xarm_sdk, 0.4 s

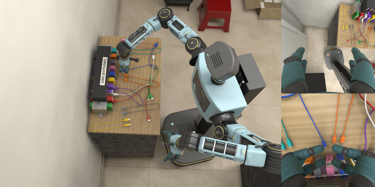R 441 -392 880, 1 -1 -100, 38 93 0, 15, tips 19 -15 109, 19 16 109, -19 16 109, -19 -16 109. L 343 227 1154, 29 -21 -93, -21 -97 15, 112, tips 19 66 131, 19 -66 131, -19 -66 131, -19 66 131. Base. Camera 522 477 2435, -8 -39 -92, -97 22 -1
right.set_servo_cartesian([440.6, -392.4, 879.7, -179.8, 0.4, 157.8])
right.set_gripper_position(115)
right.move_thumb(18.6, -15.4, 109.2)
right.move_index(18.6, 15.9, 109.4)
right.move_middle(-18.6, 15.7, 109.1)
right.move_ring(-18.6, -15.8, 109.0)
left.set_servo_cartesian([343.3, 227.3, 1153.9, 170.8, -19.0, -9.3])
left.set_gripper_position(850)
left.move_thumb(18.6, 66.1, 131.0)
left.move_index(18.6, -66.1, 131.0)
left.move_middle(-18.6, -66.1, 131.0)
left.move_ring(-18.6, 66.1, 131.0)
base.move(0.0, 0.0, 0.0)

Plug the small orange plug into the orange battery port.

right.set_servo_cartesian([454.0, -374.5, 853.1, -179.7, 0.1, 152.7])
right.set_gripper_position(116)
right.move_thumb(18.6, -15.7, 109.4)
right.move_index(18.6, 16.5, 109.3)
right.move_middle(-18.6, 15.9, 109.2)
right.move_ring(-18.6, -15.8, 109.3)
left.set_servo_cartesian([344.4, 227.2, 1153.6, 170.7, -19.0, -9.3])
base.move(0.2, 0.0, 0.0)
